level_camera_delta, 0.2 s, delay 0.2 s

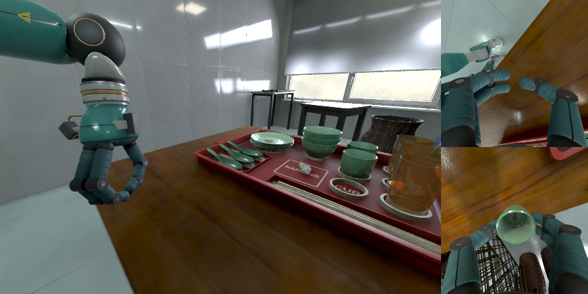R 621 109 321, 2 100 -1, -42 1 91, 51, tips 0 -33 145, 12 34 146, -12 35 146. L -157 174 228, 9 97 -22, 15 20 97, 13, tips 0 16 129, 12 -14 131, -12 -14 131. Base. Head 0 21. Camera 958, 0 35 94, 100 0 0

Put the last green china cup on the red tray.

R432434495500469501486t500519496i500483497m500482497 L500500500500500500499t500501500i500500500m500500500 B500500500 E500500
